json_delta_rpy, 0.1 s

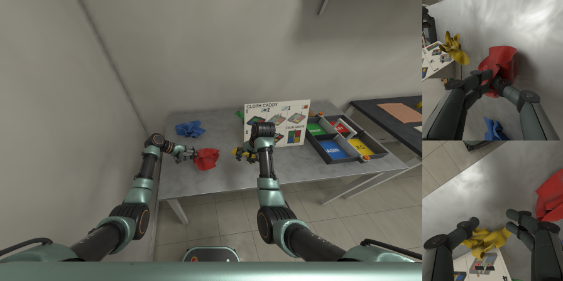R 541 -180 937, 9 9 -99, 34 93 11, 42, tips 0 -30 145, 12 29 147, -12 29 147. L 586 95 900, 17 -69 -70, -20 67 -71, 0, tips 0 6 146, 12 -7 147, -12 -7 147. Base. Head 0 49. Camera 132 0 1552, 66 0 -75, 0 -100 0

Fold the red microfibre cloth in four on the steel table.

{"left": {"position": {"x": 3.1, "y": -9.7, "z": -0.8}, "rotation": {"roll": -0.1, "pitch": 0.2, "yaw": -1.0}}, "base": {"forward": -0.9, "left": -0.1, "turn_left": 1.0}}
